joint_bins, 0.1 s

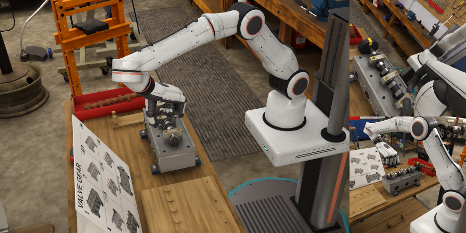R joints -14 32 71 -67 149 109, 558 83 184, 0 1 -100, -91 -41 0, 6, tips 24 47 155, 25 86 157, 9 63 92, -14 59 82, -32 59 74. Torso joints 472. Base. Camera 758 1172 958, -17 -81 -56, -97 24 -5

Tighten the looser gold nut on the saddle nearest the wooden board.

126 114 144 127 104 112 38 128 128 128 128 128 128 128 128 131 128 129 127 129 127 132 128 128 128 128
